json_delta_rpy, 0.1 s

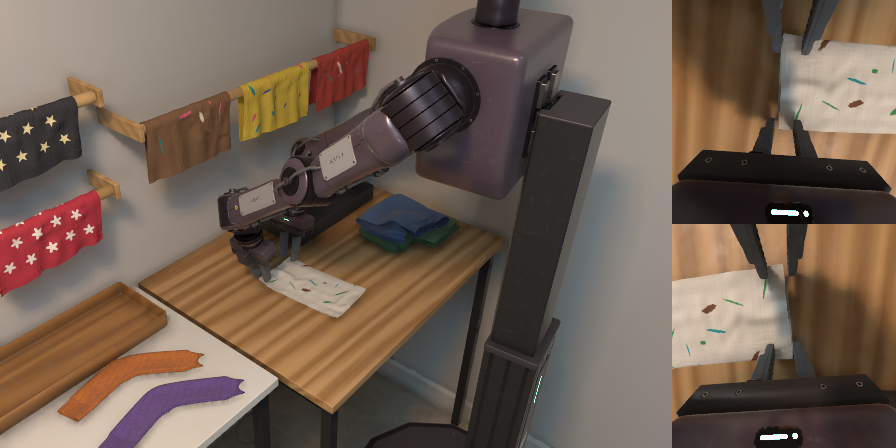R 536 -50 827, -4 22 -97, 100 -4 -5, 26. L 541 62 827, -5 -22 -97, -100 4 4, 26. Base. Camera -287 1061 1822, 44 -72 -54, -84 -53 3

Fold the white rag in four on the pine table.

{"left": {"position": {"x": 0.0, "y": 0.5, "z": 0.1}}}
